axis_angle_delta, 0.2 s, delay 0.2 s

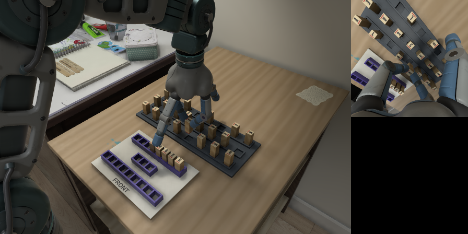R 602 -88 82, 0 0 -100, 0 -100 0, 10, tips 0 -14 157, 112 0 147, 0 15 157, -112 0 148. Base. Camera 236 -398 499, 54 53 -65, 68 -73 -3

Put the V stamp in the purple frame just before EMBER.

position: -2.0 1.2 3.2; rotation: 0.00 -0.01 1.00 18.8; gripper: 0.0; thumb: 0.0 0.9 -0.4; index: -0.8 0.0 0.5; middle: 0.0 -1.3 -0.7; ring: 0.6 0.0 0.4
base: 0.0 0.0 0.0
